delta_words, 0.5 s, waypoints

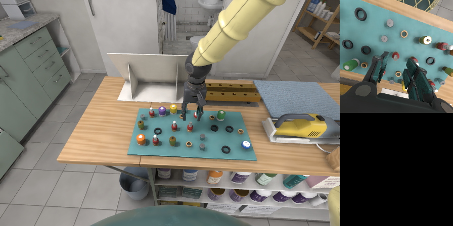R 92 505 485, 0 100 -1, -100 0 5, 46. Base. Camera 626, 0 72 70, 100 0 0

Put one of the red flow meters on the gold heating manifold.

R right 2 down 75 away 1 tipaway 0 B500500500
